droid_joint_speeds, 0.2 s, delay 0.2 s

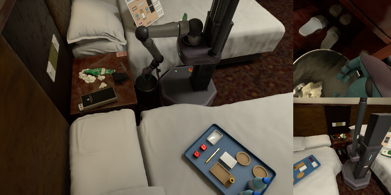R joints 2 94 -15 110 -19 -63 12, 379 -62 309, 0 0 -100, 99 13 0, 26, tips 15 26 124, 23 67 126, 6 68 125, -10 41 66, -21 39 59. Torso joints 436. Base. Camera 476 1063 1546, -5 -59 -80, -100 10 -1

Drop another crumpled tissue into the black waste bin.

[-0.04, -0.59, -0.10, 0.54, -0.17, 0.02, 0.05, 0.73, 0.000, 0.000, 0.000, 0.000, 0.000, 0.000, 0.000, 0.000, 0.000, 0.000, 0.000, 0.000, 0.000, 0.000, 0.000, 0.000, 0.000, 0.000, 0.00]
